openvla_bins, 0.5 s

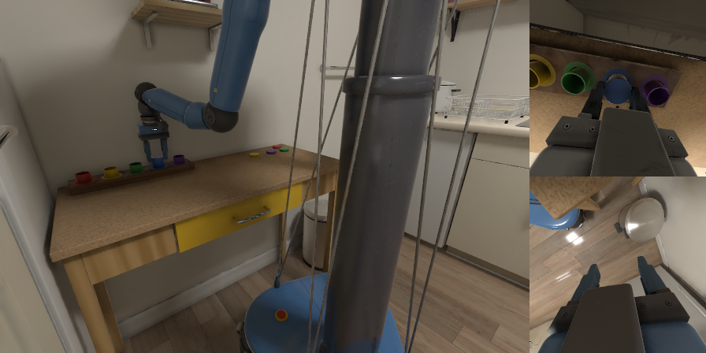R 410 -158 1122, -2 90 44, -30 -43 85, 70. L -400 -74 923, -3 91 41, 81 -21 54, 47. Base. Camera 1078, -2 -93 -36

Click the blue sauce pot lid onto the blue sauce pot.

128 128 128 128 128 128 190 128 130 129 128 128 128 111 128 128 128
